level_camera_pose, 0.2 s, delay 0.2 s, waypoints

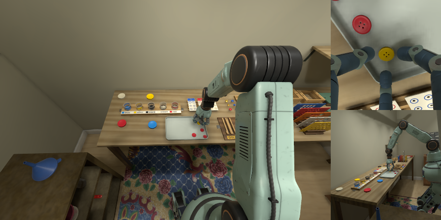R 233 697 451, 0 100 0, -60 0 80, 34, tips 0 -25 147, 22 13 147, -22 13 147. Base. Camera 734, 0 79 62, 100 0 0
R558674363500600500440500580034t500500500i500500500m500500500 B500500500

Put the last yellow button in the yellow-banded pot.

R558678363500600500440500580022t500507500i496497500m505497500
